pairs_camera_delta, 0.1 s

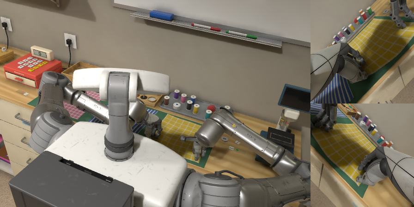R 173 212 1189, -7 83 56, 15 -55 82, 22, tips 16 35 136, 25 68 135, 6 78 135, -11 53 132. L -15 152 1255, -7 83 56, -63 40 -67, 14, tips 16 -35 135, 25 -76 136, 6 -56 136, -11 -53 132. Base. Camera 851, 7 -82 -56

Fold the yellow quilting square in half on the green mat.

R: position x=+0 y=+1 z=+2 rotation rx=+0.2 ry=+0.1 rz=+0.0 grip=-22 thumb thumb_x=+4 thumb_y=+30 thumb_z=-12 index index_x=-2 index_y=-15 index_z=-5 middle middle_x=+0 middle_y=-10 middle_z=-3 ring ring_x=+0 ring_y=+13 ring_z=+0 | L: position x=+0 y=+1 z=+2 rotation rx=+0.0 ry=+0.0 rz=-0.1 grip=-9 thumb thumb_x=+1 thumb_y=-10 thumb_z=-3 index index_x=+0 index_y=+5 index_z=-1 middle middle_x=+0 middle_y=+2 middle_z=-2 ring ring_x=+0 ring_y=-6 ring_z=+0 | base forward=+0 left=+0 turn_left=+0.0
